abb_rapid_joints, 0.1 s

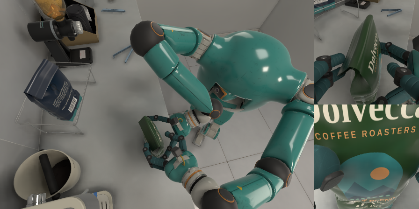R joints 147 50 -112 131 -113 103 50, 505 -179 99, 70 -52 -48, -58 -81 3, 126, tips 0 -81 142, 12 80 143, -12 80 143. L joints 105 20 -25 62 -77 90 -141, 522 -150 179, -32 -79 -52, -92 39 -3, 61, tips 0 39 145, 12 -39 146, -12 -39 146. Torso joints 395. Camera 633 -111 678, -40 -21 -89, -53 85 4
T_ROB_R: MoveAbsJ [146.9,50.3,-111.5,130.5,-112.5,103.3,50.0], vmax, fine, tool0;
T_ROB_R: g_MoveTo 126.1;
T_ROB_R: Set_thumb [0.0,-81.3,142.0];
T_ROB_R: Set_index [11.5,79.8,143.1];
T_ROB_R: Set_middle [-11.5,79.8,143.1];
T_ROB_L: MoveAbsJ [104.6,19.8,-25.3,61.6,-77.0,89.9,-141.0], vmax, fine, tool0;
T_ROB_L: g_MoveTo 60.6;
T_ROB_L: Set_thumb [0.0,38.7,145.4];
T_ROB_L: Set_index [11.5,-39.1,146.4];
T_ROB_L: Set_middle [-11.5,-38.9,146.4];
Set_torso [395.0];

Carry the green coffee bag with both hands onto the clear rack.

T_ROB_R: MoveAbsJ [147.0,50.3,-111.5,130.6,-112.5,103.3,50.1], vmax, fine, tool0;
T_ROB_R: Set_thumb [0.0,-77.3,143.0];
T_ROB_R: Set_index [11.5,76.8,144.1];
T_ROB_R: Set_middle [-11.5,76.8,144.1];
T_ROB_L: MoveAbsJ [104.7,19.8,-25.2,61.4,-76.9,90.0,-141.1], vmax, fine, tool0;
T_ROB_L: g_MoveTo 55.3;
T_ROB_L: Set_thumb [0.0,34.7,145.4];
T_ROB_L: Set_index [11.5,-35.1,146.4];
T_ROB_L: Set_middle [-11.5,-34.9,146.4];
